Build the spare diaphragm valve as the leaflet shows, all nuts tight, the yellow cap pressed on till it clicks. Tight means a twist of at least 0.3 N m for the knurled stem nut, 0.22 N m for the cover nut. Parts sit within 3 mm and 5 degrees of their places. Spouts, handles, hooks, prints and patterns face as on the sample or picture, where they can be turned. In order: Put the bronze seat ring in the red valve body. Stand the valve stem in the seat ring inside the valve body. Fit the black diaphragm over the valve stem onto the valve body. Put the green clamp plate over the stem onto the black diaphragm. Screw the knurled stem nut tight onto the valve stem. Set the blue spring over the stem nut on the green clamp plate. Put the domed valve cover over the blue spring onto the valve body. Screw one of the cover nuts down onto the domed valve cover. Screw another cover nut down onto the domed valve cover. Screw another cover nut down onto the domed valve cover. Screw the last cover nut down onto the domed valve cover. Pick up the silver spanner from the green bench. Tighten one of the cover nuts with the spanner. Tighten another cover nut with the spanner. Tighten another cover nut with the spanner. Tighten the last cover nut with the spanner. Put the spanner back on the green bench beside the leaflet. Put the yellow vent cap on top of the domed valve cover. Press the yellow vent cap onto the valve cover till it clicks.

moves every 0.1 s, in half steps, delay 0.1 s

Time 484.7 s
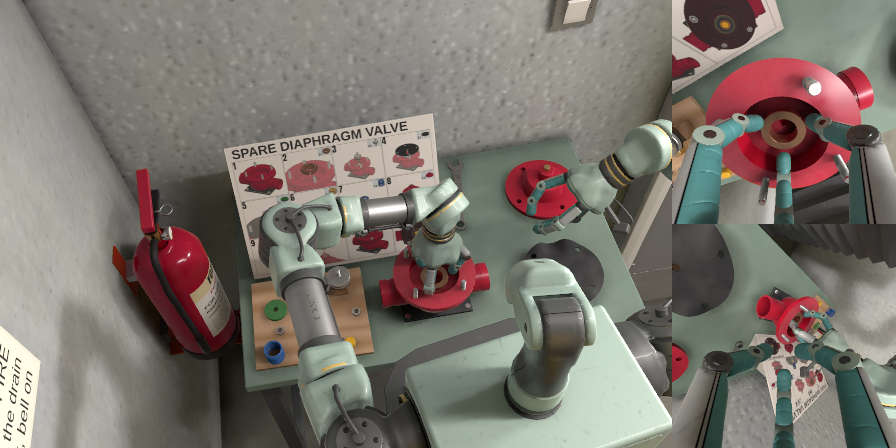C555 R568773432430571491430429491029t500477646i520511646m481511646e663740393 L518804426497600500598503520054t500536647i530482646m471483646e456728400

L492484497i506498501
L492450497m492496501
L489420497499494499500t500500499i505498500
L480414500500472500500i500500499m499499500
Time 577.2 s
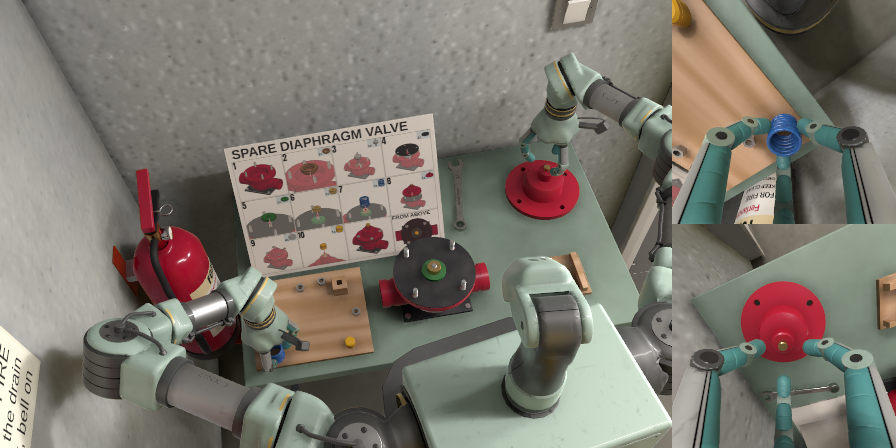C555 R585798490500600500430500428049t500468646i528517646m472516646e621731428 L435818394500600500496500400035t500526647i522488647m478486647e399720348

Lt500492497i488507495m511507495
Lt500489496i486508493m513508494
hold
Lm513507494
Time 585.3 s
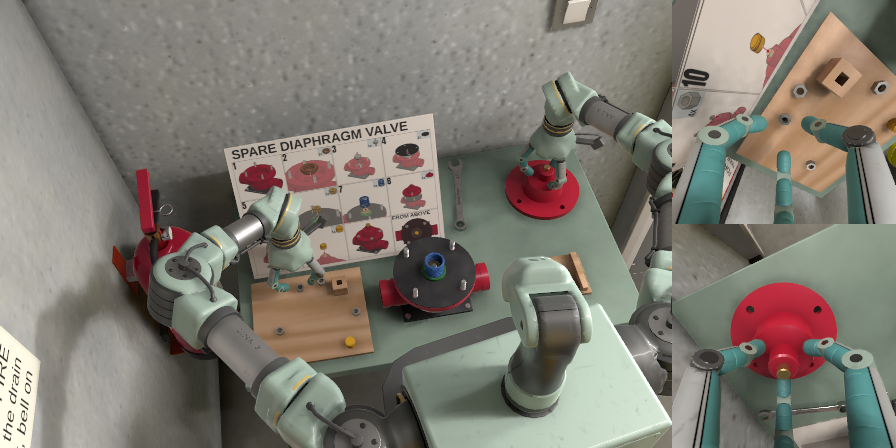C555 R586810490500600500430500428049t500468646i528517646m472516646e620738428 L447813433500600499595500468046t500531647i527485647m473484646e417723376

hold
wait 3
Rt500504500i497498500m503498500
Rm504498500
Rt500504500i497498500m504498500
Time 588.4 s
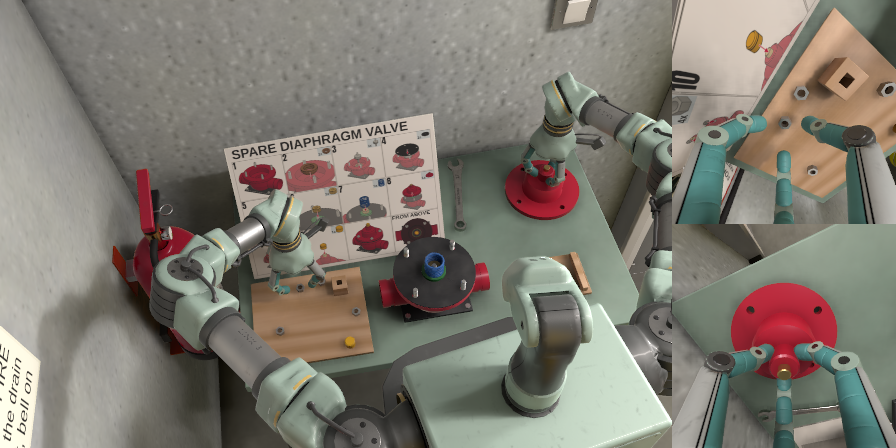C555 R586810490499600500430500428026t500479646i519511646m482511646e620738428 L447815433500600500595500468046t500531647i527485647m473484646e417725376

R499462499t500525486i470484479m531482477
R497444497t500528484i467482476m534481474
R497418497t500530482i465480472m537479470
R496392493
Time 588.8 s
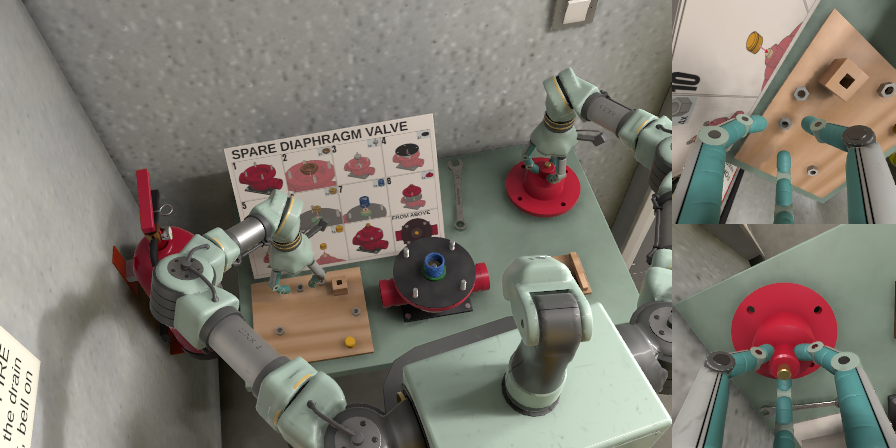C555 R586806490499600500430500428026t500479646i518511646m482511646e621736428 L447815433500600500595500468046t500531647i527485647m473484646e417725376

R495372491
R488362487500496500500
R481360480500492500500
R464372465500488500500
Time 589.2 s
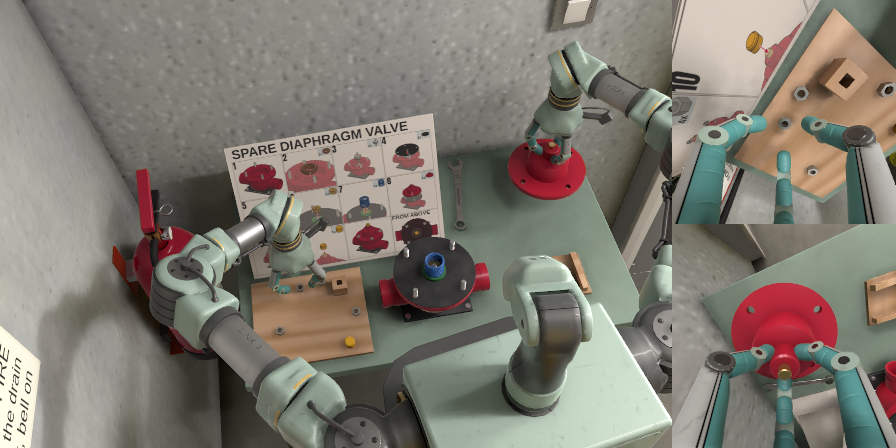C555 R586791489499600500430500428026t500480646i519511646m482511646e623725428 L447815433500600500595500468046t500531647i527485647m473484646e417725376

R446390446500486500500
R424428426500486500500
R409462413500486500500
R400486404500486500500
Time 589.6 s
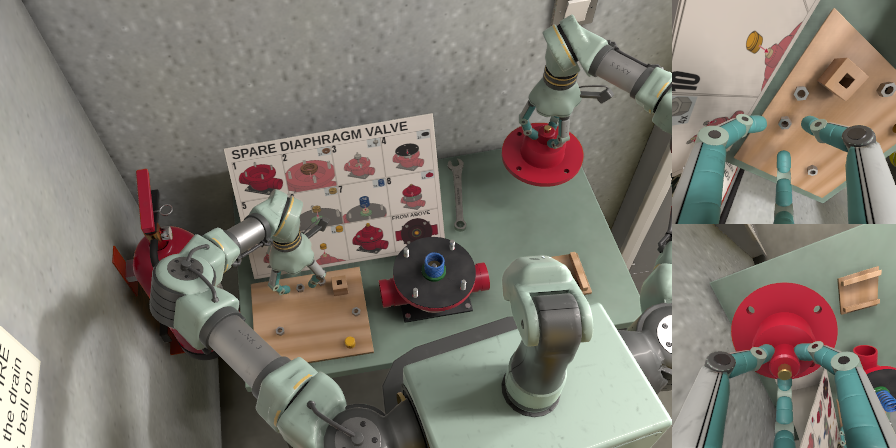C555 R579770483499600500436500424026t500480646i519511646m482511646e624715427 L447815433500600500595500468046t500531647i527485647m473484646e417725376

R399492403499484501500
R399492403499484501500
R399492403499486501500
R399492403500486500500
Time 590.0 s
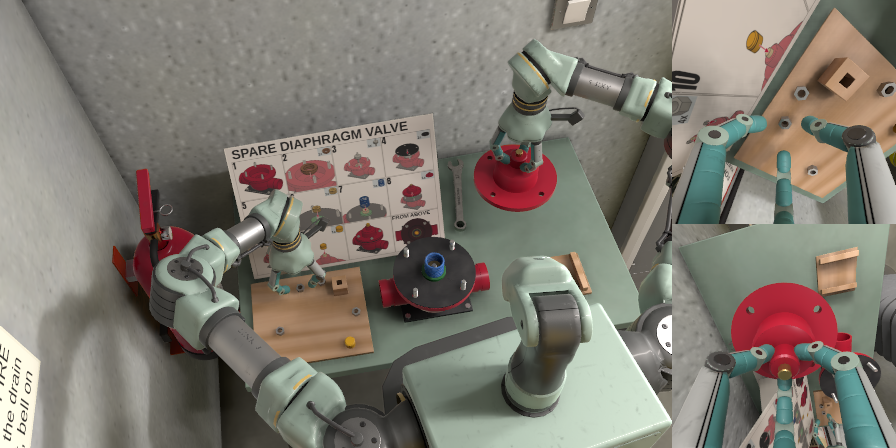C555 R560768466499600500444500417026t500480646i519511646m482511646e621715428 L447815433500600500595500468046t500531647i527485647m473484646e417725376

R399492403499486499500
R400492404500486500500
R400492404499486501500i464481472m536478470
R400492404499486501500
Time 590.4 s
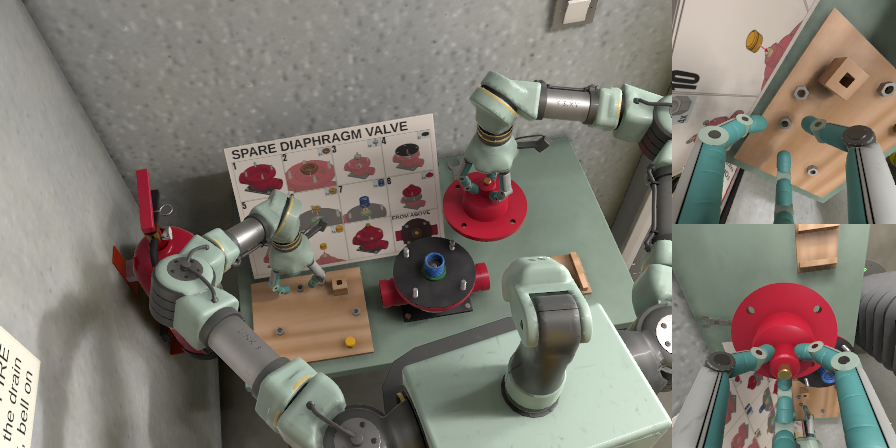C555 R543769449500600500451500413026t500480646i519511646m482511646e611715432 L447815433500600500595500468046t500531647i527485647m473484646e417725376

R405492406499486501500
R413492414500488500500
R427492426500488500500
R445492445
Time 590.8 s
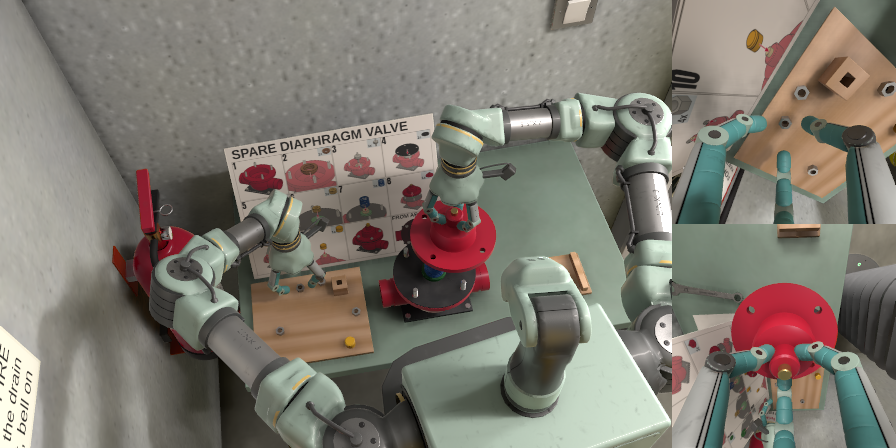C555 R526769433499600500458500409026t500480646i518511646m482511646e596716434 L447815433500600500595500468046t500531647i527485647m473484646e417725376

R463492461500494500500
R482492478
R495492489
hold
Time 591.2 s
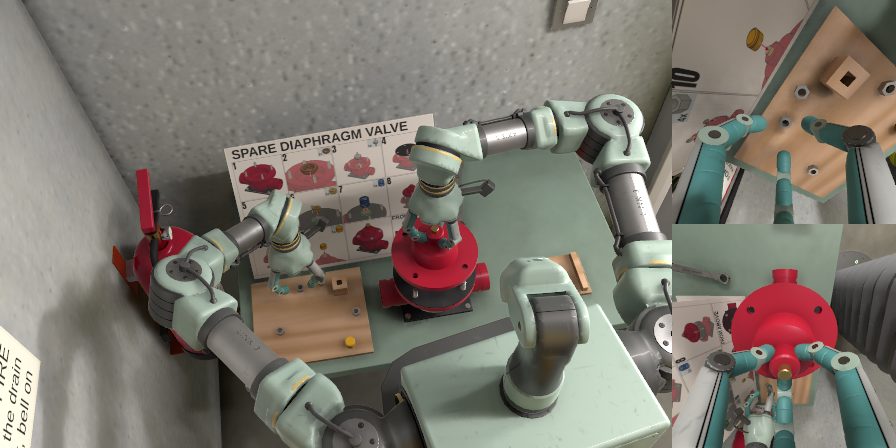C555 R518769425500600500462500407026t500480646i518511646m482511646e587716435 L446815433500600500595500468046t500531647i527485647m473484646e417725376

hold
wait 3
R504492499
hold
hold
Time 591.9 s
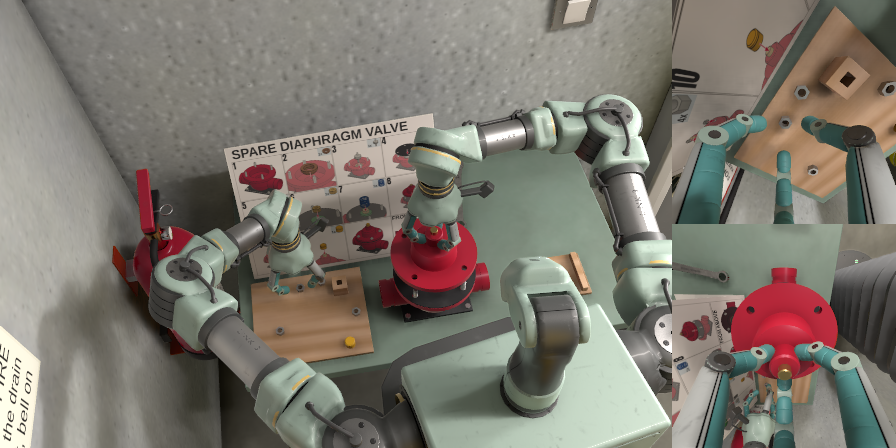C555 R517769425500600500462500407026t500480646i518511646m482511646e587716435 L447815433500600500595500468046t500531647i527485647m473484646e417725376

hold
hold
R501504499
R501516499
R503532497
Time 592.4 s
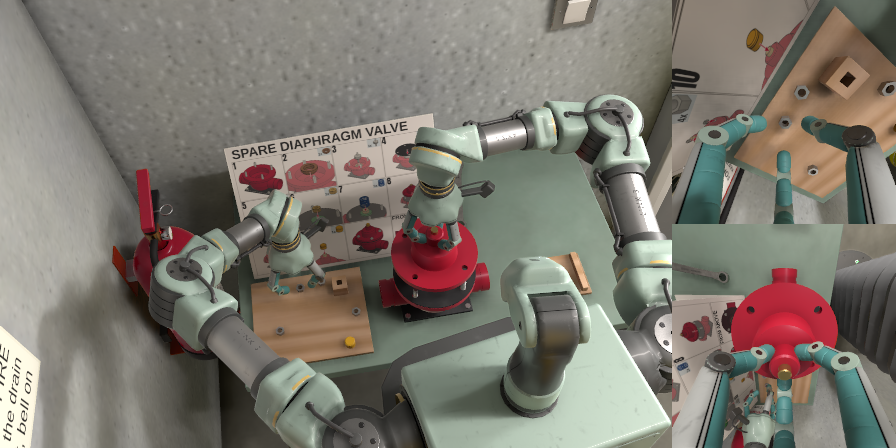C555 R518769425500600500462500407026t500480646i518511646m482511646e587717435 L447815433500600500595500468046t500531647i527485647m473484646e417725376

R503538497500502500500
R503534497
R501524499
R503516497
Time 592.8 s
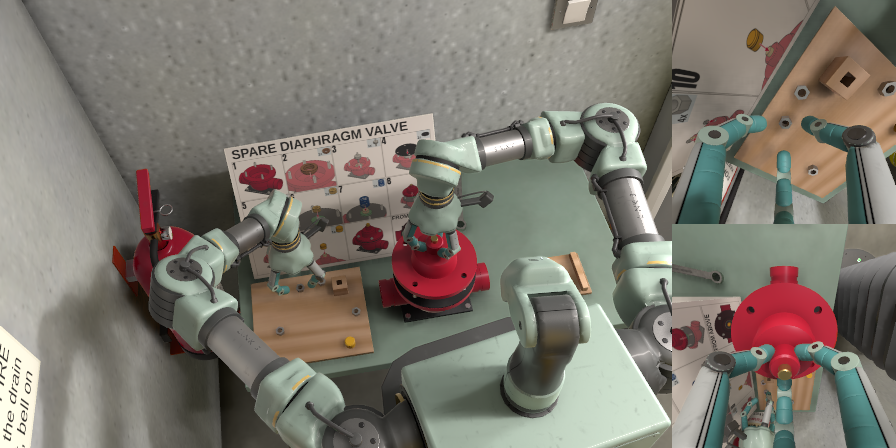C555 R518777426500600500461500408026t500480646i518511646m482511646e587722435 L447815433500600500595500468046t500531647i527485647m473484646e417725376

R502512496
R502506496
hold
hold
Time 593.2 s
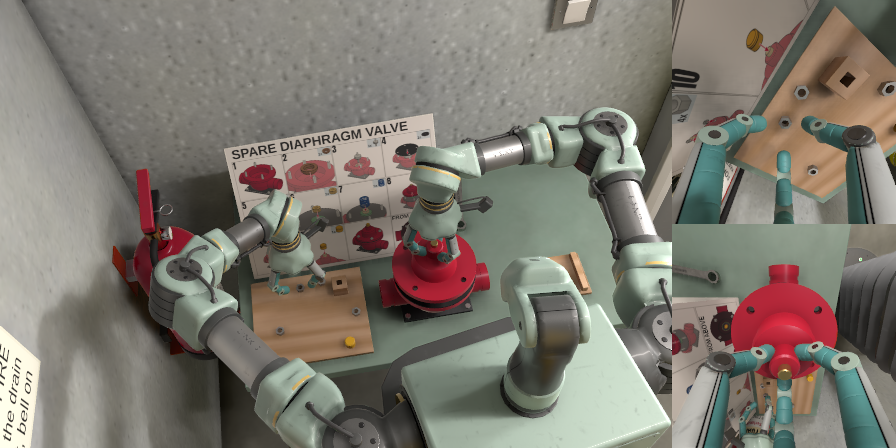C555 R518780425500600500461500408026t500480646i518511646m482511646e587724435 L447815433500600500595500468046t500531647i527485647m473484646e417725376

hold
R503500497
R503510497
R503518497
R501518499
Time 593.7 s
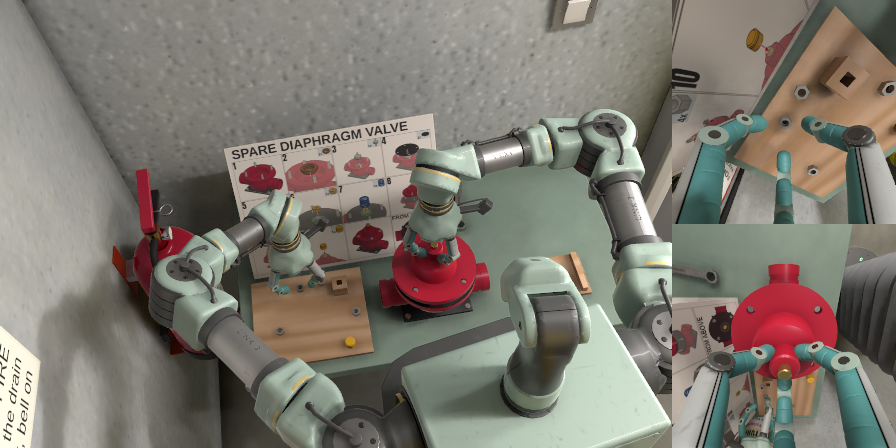C555 R518782425500600500461500408026t500480646i518511646m482511646e587725435 L447815433500600500595500468046t500531647i527485647m473484646e417725376

R501514499
R501508499
R502502496
hold
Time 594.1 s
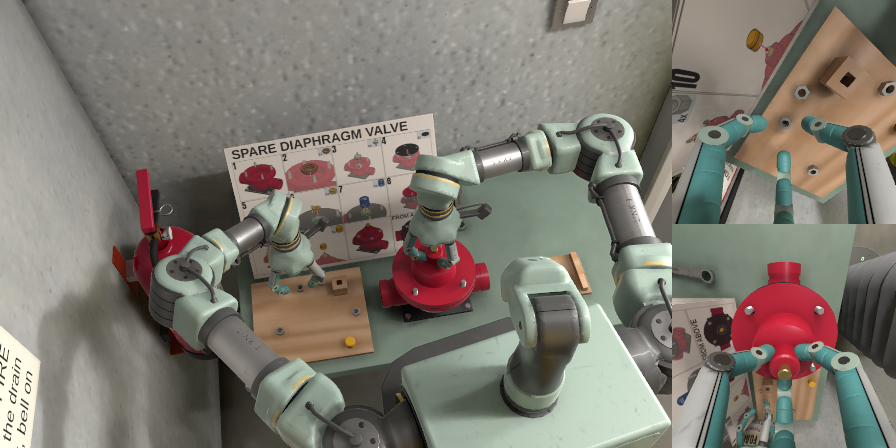C555 R518785426500600500461500408026t500480646i518511646m482511646e587728435 L447815433500600500595500468046t500531647i527485647m473484646e417725376

hold
R501492499i464482473m537479469
hold
hold
hold
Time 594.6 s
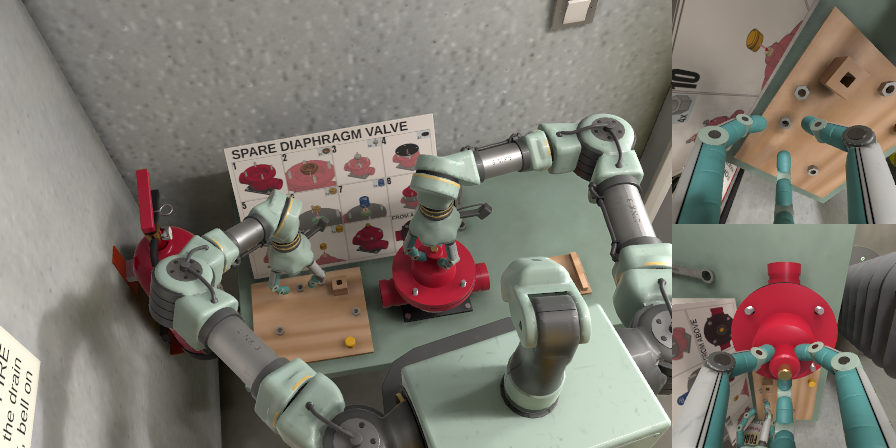C555 R518785426500600500461500408026t500480646i518511646m482511646e588728435 L447815433500600500595500468046t500531647i527485647m473484646e417725376

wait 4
Rt501528483i465482474m536479471 Lt500499500i499500500
R503498497t500514493i481491490m519489489 Lt500491500i492505500m508505500
Rt500499500i500500501m501500500 Lt500498499i497502499m502502499
Rt500498500i501501500m499501500 Lt500494498i492504497m508505497
Rt500498500i502501500m498501500 Lt500495500i496502500m504502500
Rt500497499i503502499m498501499 Lt500497501i498501501m502501501
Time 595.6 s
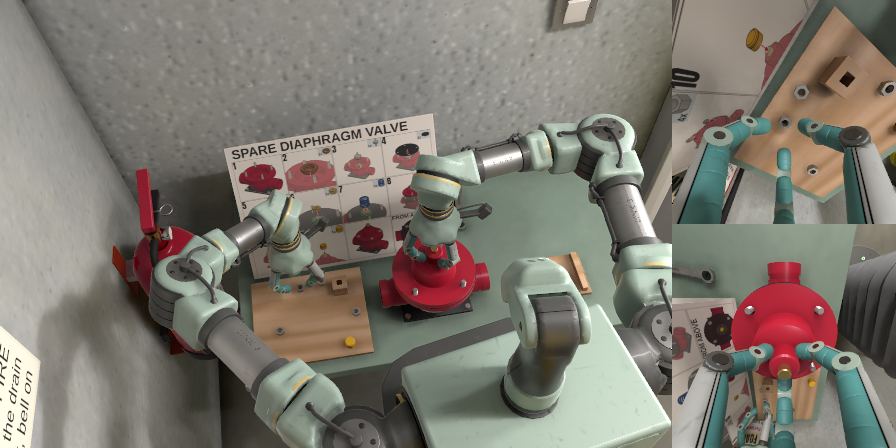C555 R518785426500600500461500408030t500477646i520512647m480512647e588728435 L447815433500600500595500468035t500526646i522488646m477487645e417725376

R501498499t500493500i507504500m493504500 Lt500498501i499501501m501501501
Rt500493500m493504500 Lm501500500
Rt500495501m495502501 Lt500495498i493504497m506504498
Rm497501500 Lt500499500i499500500m502501500
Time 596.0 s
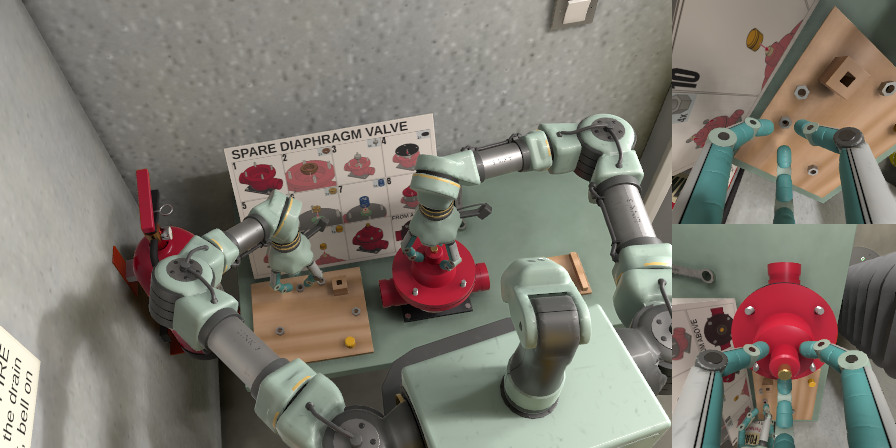C555 R518785426500600500461500408043t500471646i526515646m475515646e588728435 L447815433500600500595500468028t500522646i519489646m480489646e417725376

Rm499500500 Lt500497499i497502499m503502499
Lt500502501i503498501m498499501
Lt500501501i502499501m499499501
L503506497500498500500
L503520494
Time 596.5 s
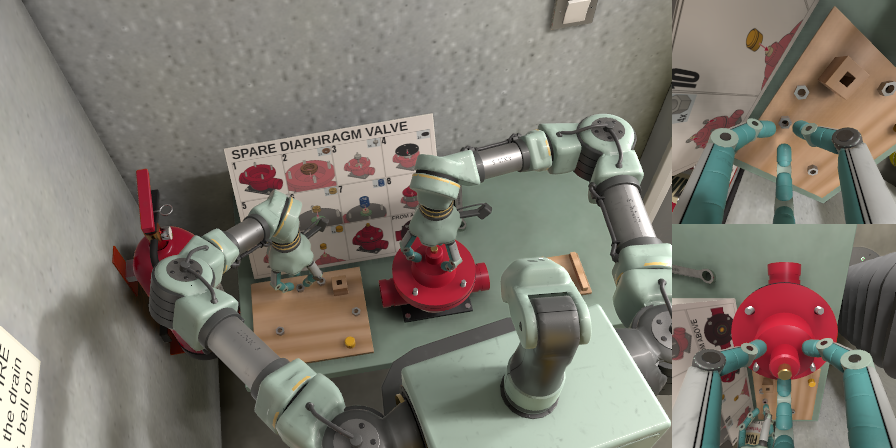C555 R518785426500600500461500408047t500469647i527516646m473516647e588728435 L447815433500600500595500468024t500520646i517490646m482490646e417725376

R503488497 L503528494
R500472497 L502528496
R510446504500512500500 L501518499
R524422516497530500500
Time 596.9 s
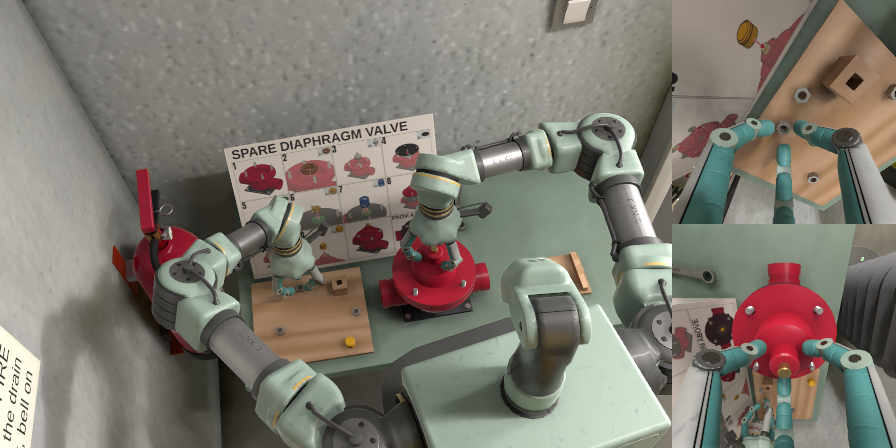C555 R518784426500600500461500408047t500469647i527516646m473516647e588727435 L447819432500600500595500468025t500521647i518490646m482489646e417727377

R551426539497552500500
R578450561497566500500
R596480577496574498500 L503498497
R605494585496578498500
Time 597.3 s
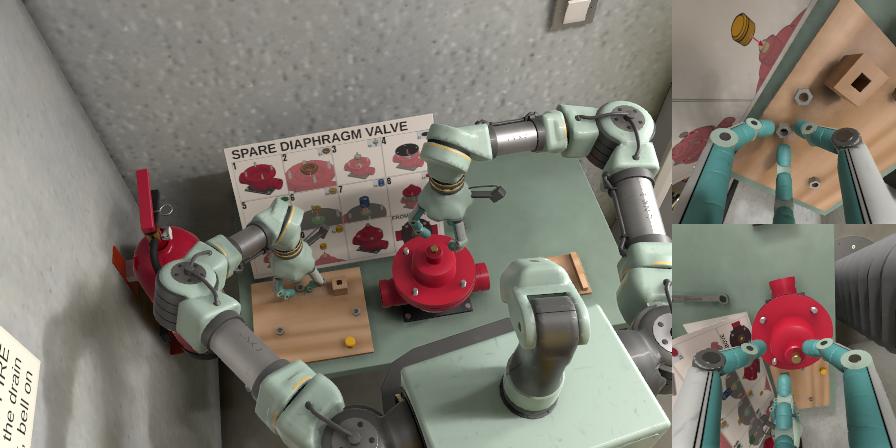C555 R524772431500600499440499420047t500469647i527516646m473516647e595720435 L447821432500600500595500468025t500521647i518490646m482489646e418728377

R605498585496580498500
R605498585497580500500
R601498583497580500500 L500496497
R603498582497580500500
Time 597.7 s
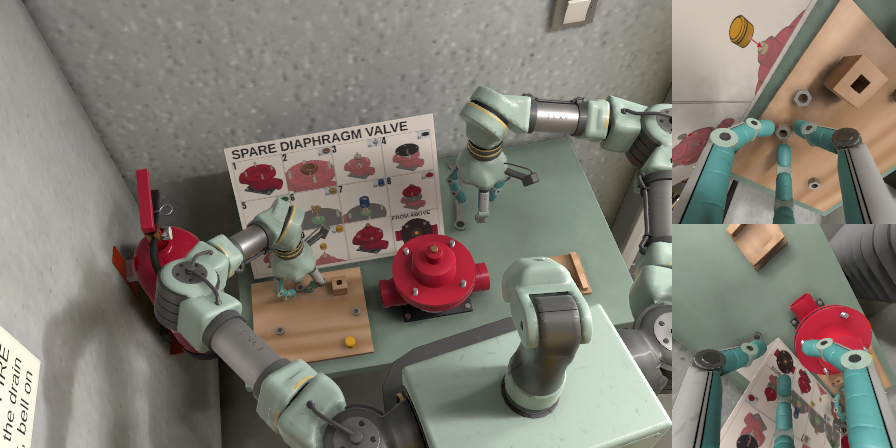C555 R542772446499600496410497457047t500469647i527516646m473516647e611722432 L447821432500600500595500468025t500521647i518490646m482489646e418729377

R603498582497580500500
R604498583499580501500
R603498585497578503500
R603498585497578503500
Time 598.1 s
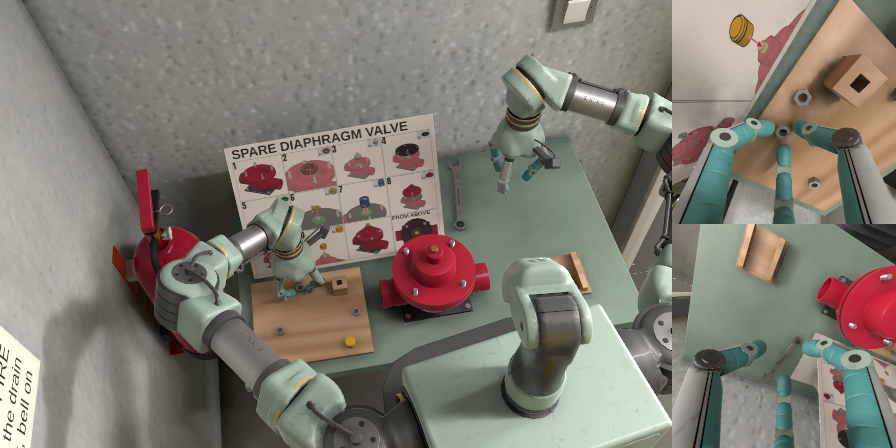C555 R560772461496600495400496504047t500469647i527516646m473516647e622723428 L447821432500600500595500468025t500521647i518490646m482489646e418728377

R601500583500578503500
R601506580500580503500
R587532569500580503500
R569568553500580503500
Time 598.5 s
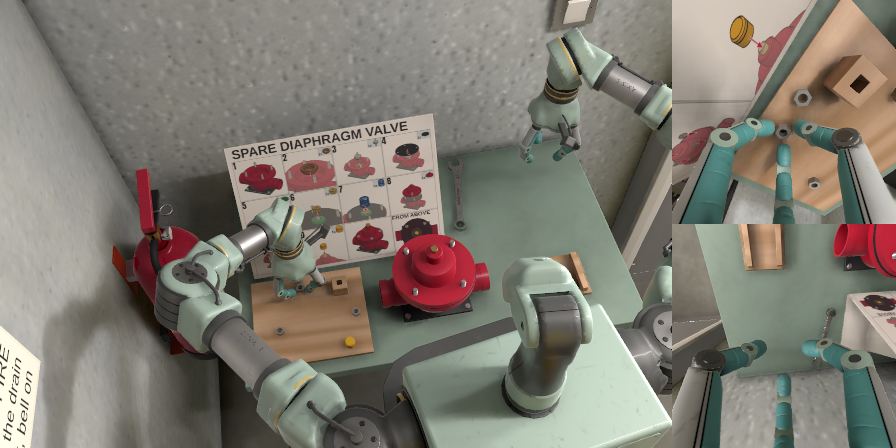C555 R578772476492600496414495550047t500469647i527516646m473516647e628725425 L447821432500600500595500468025t500521647i518490646m482489646e418728377

R543602534500574503500
R525618518501566501500
R511608506501548501500
R506586500501528501500
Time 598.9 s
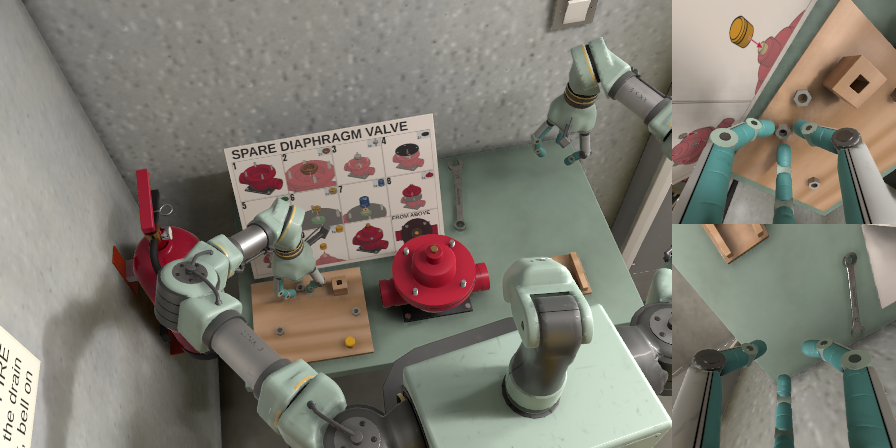C555 R588788485489599500445494583047t500469647i527516646m473516647e630735424 L447821432500600500595500468025t500521647i518490646m482489646e418728377

R501552499
R497524497
R497504497
hold
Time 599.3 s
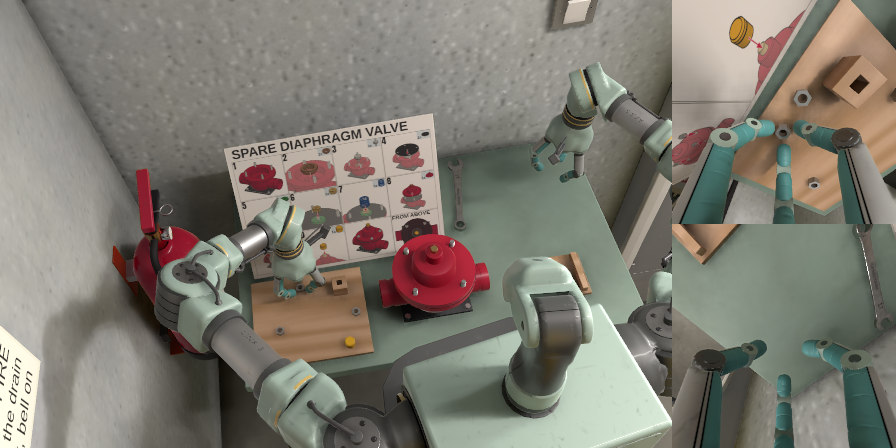C555 R589800485489599501456494589047t500469647i527516646m473516647e630742422 L447821432500600500595500468025t500521647i518490646m482489646e418728377

hold
hold
hold
R497496497
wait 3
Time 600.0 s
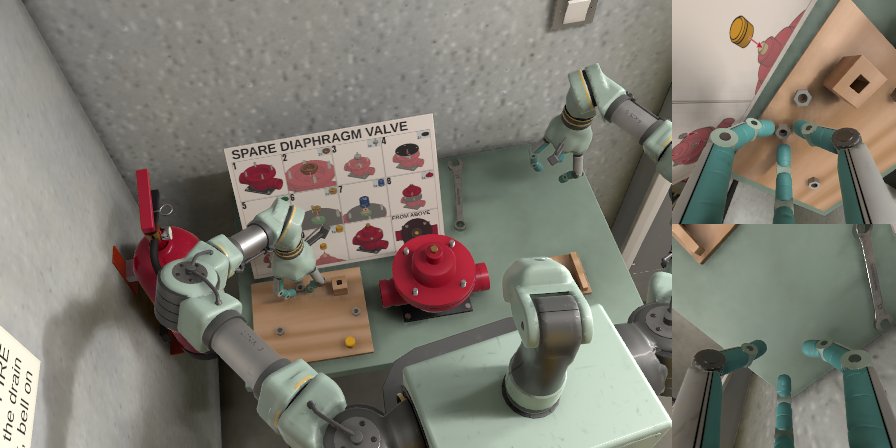C555 R588800485489599502455493589047t500469647i527516646m473516647e630742422 L447821432500600500595500468025t500521647i518490646m482489646e418728377

Lt500499500
Lt500495500i496502500m504502500
Lt500495500
Lt500495500i496502500m504502500
Lt500495500i496502500m504503500
Lt500495500i496502500m504503500
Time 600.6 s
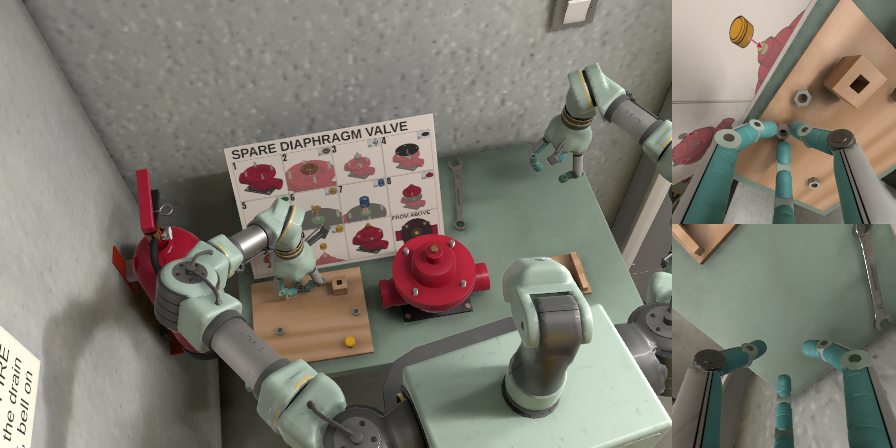C555 R588800485489599502455493589047t500469647i527516646m473516647e630742422 L447821432500600500595500468017t500516647i515491646m485491646e418728377

Lt500495500i496503500m504503500
Lt500500499i500501500m504502500
Lt500498499i498502499m502501499
Lt500494497i493504496m506503496
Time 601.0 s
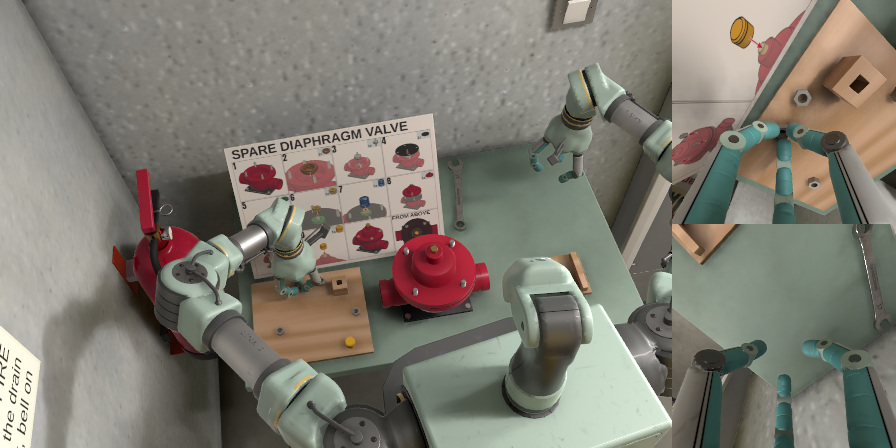C555 R588800485489599502455493589047t500469647i527516646m473516647e630742422 L447820432500600500595500468010t500512647i512492647m489493647e418728377

Lt500493497i492504496m506503496
Lm505503497
Li495503497m505503497
Lm505503498
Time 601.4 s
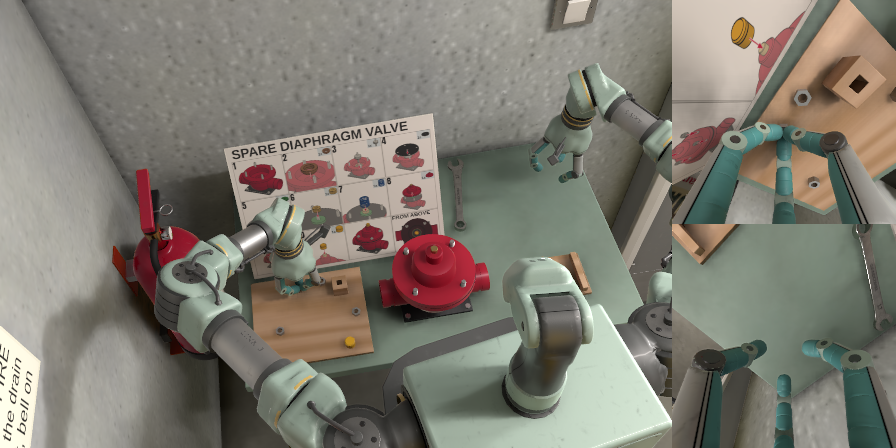C555 R588800485489599502455493589047t500469647i527516646m473516647e630742422 L447820432500600500595500468003t500508645i509495645m491495645e418728377

Lt500497499i494503497m506503497
Lt500496498i493504496m507504496
hold
L500494497
L500486497
L500460497
R499496496 L500430497t500498499i496502498m504502498
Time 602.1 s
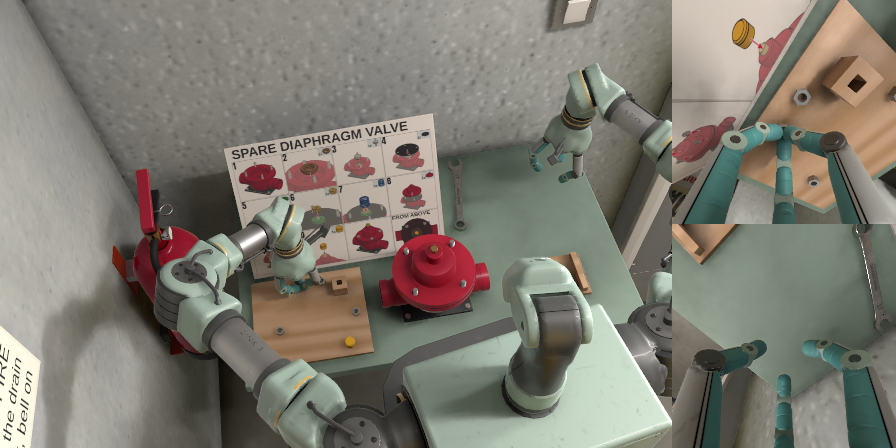C555 R588800485489599502455494589047t500469647i527516646m473516647e630742422 L447820432500600500595500468003t500508645i509495645m491495645e418728377

L503400497500498500500
L506384497
L513374499500490500500
L518374499500480500500
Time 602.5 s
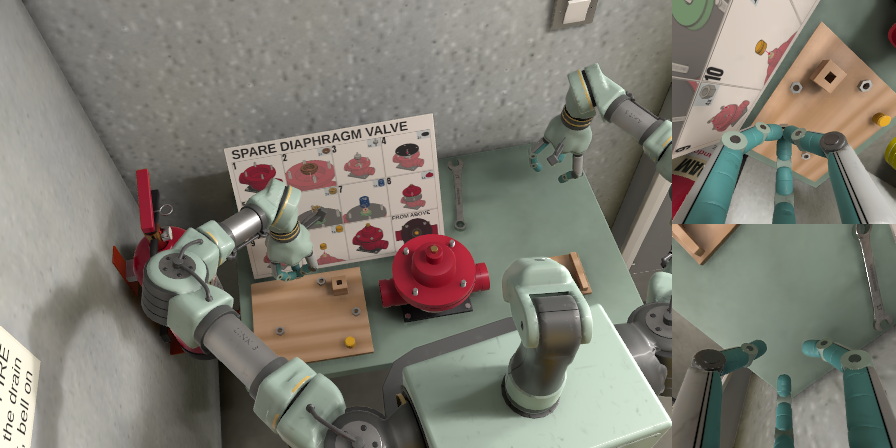C555 R588800485489599502455493589047t500469647i527516646m473516647e630742422 L448803432500600500595500469003t500508645i509495645m491495645e416719375

L538384500500470500500
L561402500500466500500
L590432502500464500500
L609462504500464500500
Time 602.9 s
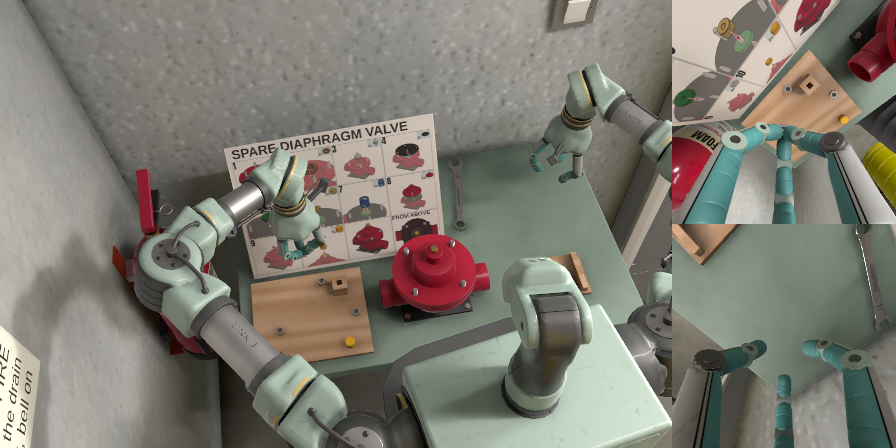C555 R588800485489599502455494589047t500469647i527516646m473516647e630742422 L455784433500600500599500486003t500508645i509495645m491495645e417707374

L623486504499464499500
L626496504499464499500
L629500505499464499500
L627498503500464500500
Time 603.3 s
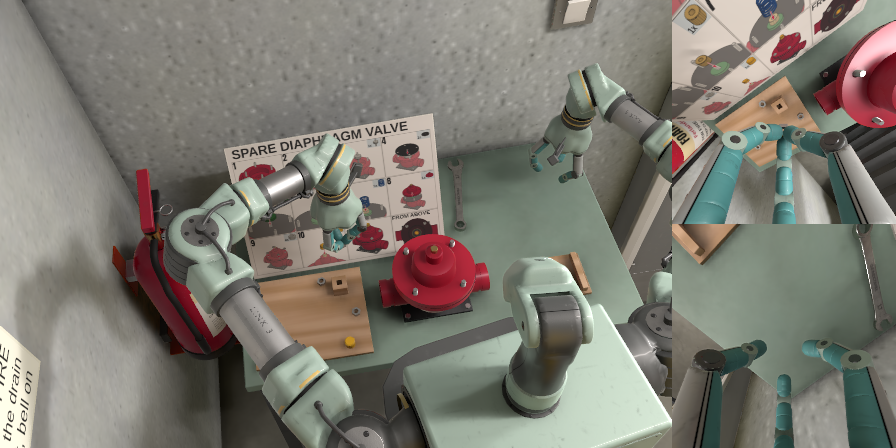C555 R588800485489599501455494589047t500469647i527516646m473516647e630742422 L476781434500600499600500508003t500508645i509495645m491495645e427705383

L624502503500464500500
L622504503501464499500
L599516502501470499500
L569526500501478499500
